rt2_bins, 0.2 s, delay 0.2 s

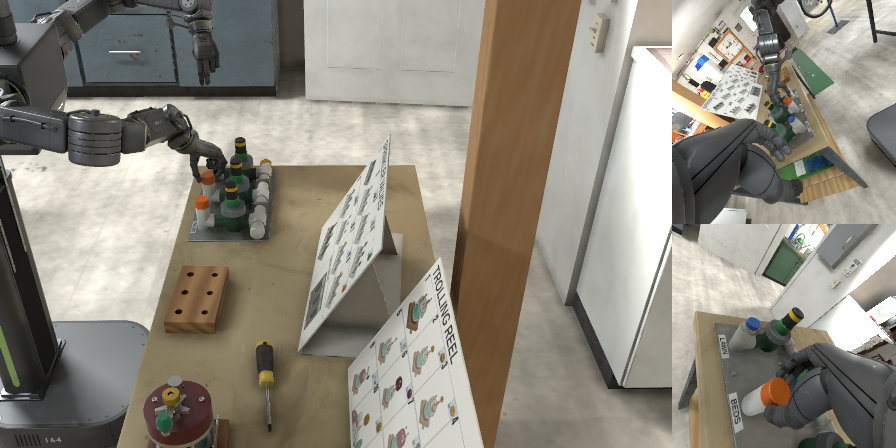R 482 -37 83, 0 0 -100, 80 60 0, 34, tips 13 15 105, 21 62 106, 5 61 105, -8 35 48, -18 35 43. L 443 281 203, 1 0 -100, -26 97 0, 31, tips 13 -17 105, 20 -61 105, 6 -61 105, -9 -34 55, -18 -32 50. Base. Camera 745 -1588 995, 3 82 -56, 100 -3 1

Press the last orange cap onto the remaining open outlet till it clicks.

0 131 122 150 128 128 121 96 128 129 128 127 128 128 128 128 128 128 128 128 128 128 130 128 128 128 128 128 128 156 128 128 128 128 128 128 128 128 128 128 128 128 128 128 128 128 128 128
